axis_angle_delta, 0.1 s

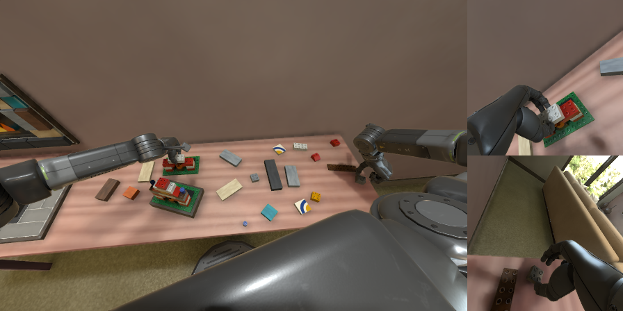R 190 -664 48, 0 0 -100, -71 -70 -1, 42, tips 15 18 124, 24 75 125, 7 75 125, -10 41 66, -21 39 59. L 520 60 95, 1 1 -100, -96 28 -1, 26, tips 15 -26 124, 24 -67 125, 7 -67 125, -11 -42 56, -22 -42 51. Base. Head -20 54. Camera 60 -28 663, 55 -20 -81, -34 -94 0

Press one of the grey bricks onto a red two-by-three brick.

right position: 0.1 0.0 -0.1; gripper: 4.3; thumb: 0.0 0.0 0.0; index: 0.0 0.0 0.0; middle: 0.0 0.0 0.0; ring: 0.0 0.0 0.0; little: -0.1 0.0 0.0
left position: 0.0 0.0 -0.1; gripper: 1.1; thumb: 0.3 -2.1 -0.6; index: -0.1 1.1 -0.3; middle: -0.1 0.9 -0.3; ring: 0.0 0.0 0.0; little: 0.0 0.0 0.0
base: 0.0 0.0 0.0
